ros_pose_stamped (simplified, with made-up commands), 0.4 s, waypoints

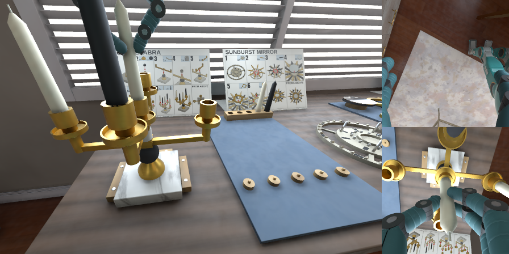R 428 -108 281, 0 2 -100, 27 96 2, 6, tips 0 -13 145, 12 10 146, -12 11 146. L 221 468 396, 0 0 -100, 0 -100 0, 126, tips 0 75 145, 12 -74 147, -12 -74 147. Base. Head -34 30. Camera 182 -50 277, 72 -48 -50, -56 -83 0
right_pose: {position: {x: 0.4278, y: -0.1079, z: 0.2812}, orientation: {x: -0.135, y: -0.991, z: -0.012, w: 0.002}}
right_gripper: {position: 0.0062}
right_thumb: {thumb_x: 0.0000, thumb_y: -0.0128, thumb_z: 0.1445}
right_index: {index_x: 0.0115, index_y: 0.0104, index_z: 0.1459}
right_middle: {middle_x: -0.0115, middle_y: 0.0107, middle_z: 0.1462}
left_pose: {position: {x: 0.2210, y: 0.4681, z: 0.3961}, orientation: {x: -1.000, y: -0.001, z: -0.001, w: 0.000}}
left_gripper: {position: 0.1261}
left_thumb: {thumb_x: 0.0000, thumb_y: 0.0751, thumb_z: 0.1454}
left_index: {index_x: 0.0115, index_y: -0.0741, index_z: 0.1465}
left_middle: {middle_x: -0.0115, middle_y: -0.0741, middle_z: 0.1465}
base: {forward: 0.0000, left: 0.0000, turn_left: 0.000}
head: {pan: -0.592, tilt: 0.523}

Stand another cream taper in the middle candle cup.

right_pose: {position: {x: 0.4277, y: -0.1073, z: 0.2778}, orientation: {x: -0.135, y: -0.991, z: -0.012, w: 0.001}}
right_gripper: {position: 0.0000}
right_index: {index_x: 0.0115, index_y: 0.0105, index_z: 0.1462}
right_middle: {middle_x: -0.0115, middle_y: 0.0108, middle_z: 0.1462}
left_pose: {position: {x: 0.2208, y: 0.4682, z: 0.3963}, orientation: {x: -1.000, y: -0.001, z: -0.001, w: 0.000}}
base: {forward: 0.0000, left: 0.0001, turn_left: 0.000}
